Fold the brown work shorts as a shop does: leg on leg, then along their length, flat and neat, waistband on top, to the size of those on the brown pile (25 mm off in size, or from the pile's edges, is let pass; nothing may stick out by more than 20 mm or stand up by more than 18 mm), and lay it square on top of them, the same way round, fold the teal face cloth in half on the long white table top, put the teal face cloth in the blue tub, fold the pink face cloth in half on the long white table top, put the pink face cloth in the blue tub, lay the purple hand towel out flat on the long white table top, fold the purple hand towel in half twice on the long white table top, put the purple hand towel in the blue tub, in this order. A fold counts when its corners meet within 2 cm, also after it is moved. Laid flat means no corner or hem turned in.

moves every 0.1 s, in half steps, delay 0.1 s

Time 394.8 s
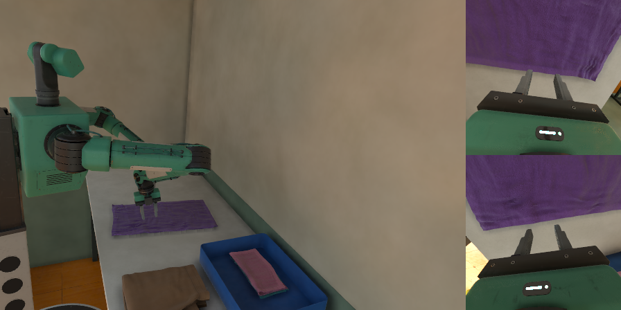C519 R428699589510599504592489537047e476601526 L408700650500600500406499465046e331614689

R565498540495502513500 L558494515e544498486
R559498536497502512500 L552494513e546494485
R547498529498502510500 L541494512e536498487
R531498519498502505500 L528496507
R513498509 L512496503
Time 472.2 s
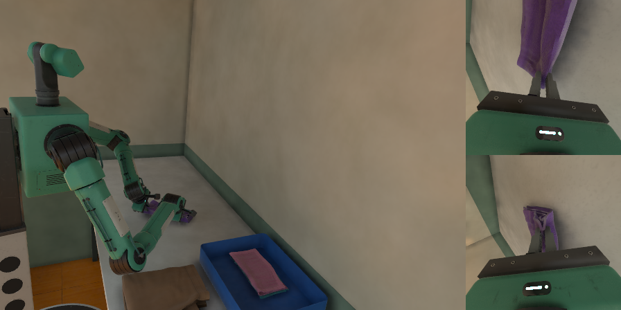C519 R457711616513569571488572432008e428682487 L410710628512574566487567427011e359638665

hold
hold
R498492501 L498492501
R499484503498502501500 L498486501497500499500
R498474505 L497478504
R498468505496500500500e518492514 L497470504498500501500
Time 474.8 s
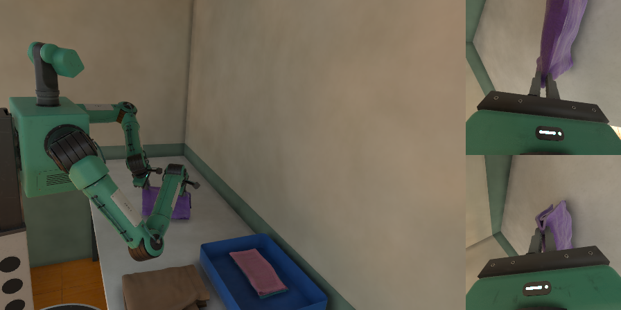C519 R458683619512577563486564424008e439676500 L411683630510581558486559421011e366602673

R503514530 L504516527
R504510531 L503512530
R505506533 L503510534
R505504533 L505506535e474508519
R505500535 L505504535
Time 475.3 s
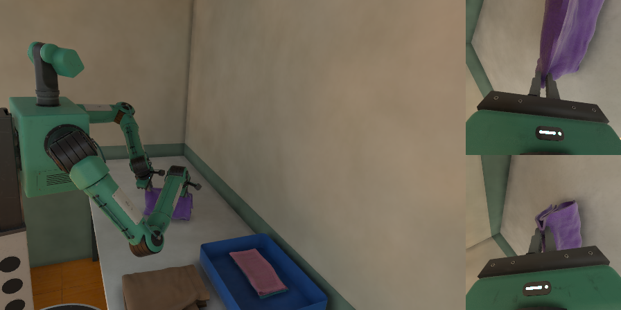C519 R459687628512577563486564425008e439675508 L412687638510581558486559421011e361603676

R505500533 L505502533
R503500525 L503500525
R501498517 L501498517
R502498508 L500498509
hold
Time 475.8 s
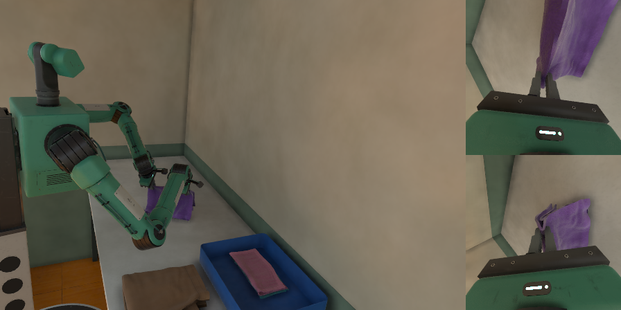C519 R461687635512577563486564425008e439674514 L413688646510581558486559421011e357603679

hold
hold
hold
hold
hold
hold
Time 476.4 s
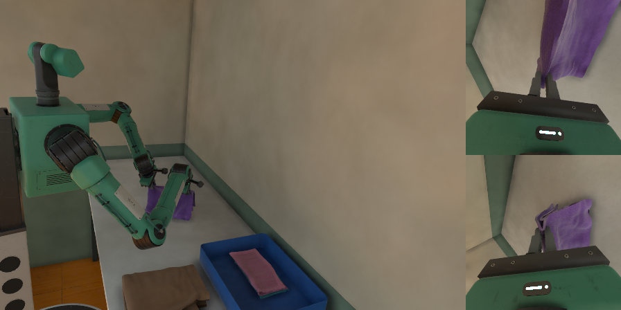C519 R461687636512577563486564425008e439674514 L413688646510581558486559421011e357603679

hold
hold
hold
hold
R502502504498500501500 L500500504497500499500
R501504511 L502502513
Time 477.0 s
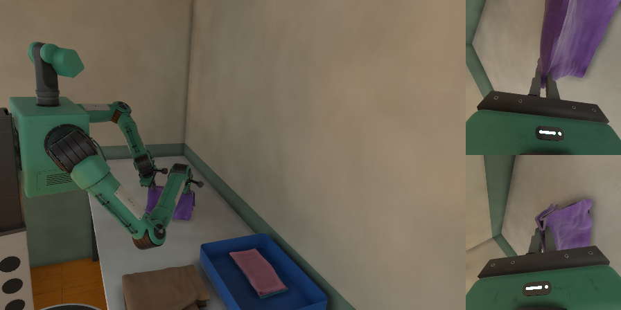C519 R461687636512577563486564424008e439674514 L413688646510581558486559420011e356603679

R501508522496500500500 L503508521496500500500
R504512527492500502500 L504512527495500503500
R505516529490500502500 L505516529494500501500
R503520530489500501500 L505518529494500501500
R503520530491500500500 L503520530494500501500
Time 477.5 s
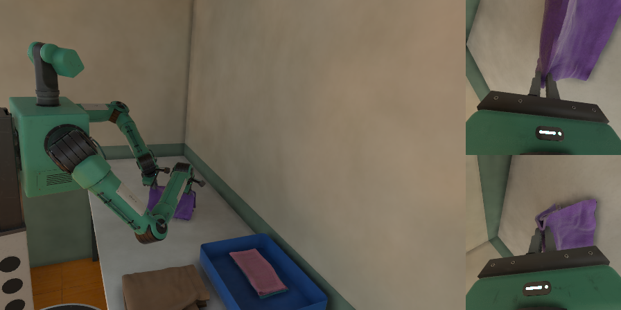C519 R462691642510581558485559421008e439671523 L415691653510584554485555418011e352604682

R502522528490500502500 L505520529494500501500
R505524524490500502500 L505524524494500501500
R505528524487500502500 L505528524492500502500
R504530522487500502500 L504530522492500502500e489508505
R501530522489500501500 L503530521491500500500e494510501
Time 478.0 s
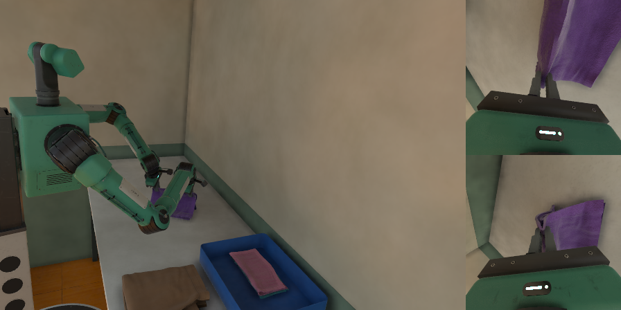C519 R463699650509587549484550415008e438667534 L416699660509587548484549414011e348606684

R502528519492500502500 L502528519494500501500
R502526514494500501500 L502526514496500500500
R500522509496500500500 L502522508496500500500
R500514504497500499500 L501514506
R501506502
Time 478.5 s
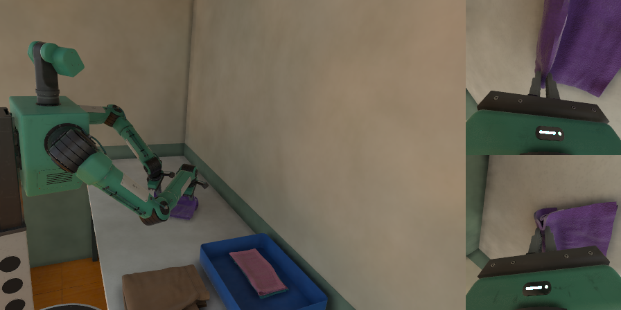C519 R464706655508590544484545412008e437664540 L417706665508590543484544412011e346609684

L499500498
hold
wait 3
L500498496
hold
hold
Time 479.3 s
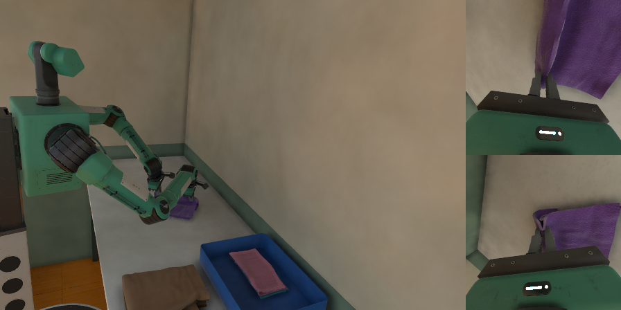C519 R464707655508590543484544412008e437664541 L417707665508590543484544411011e346610684

hold
R498496496500500500518 L499498498500500500515
hold
hold
R499498498498500501500 L498496496
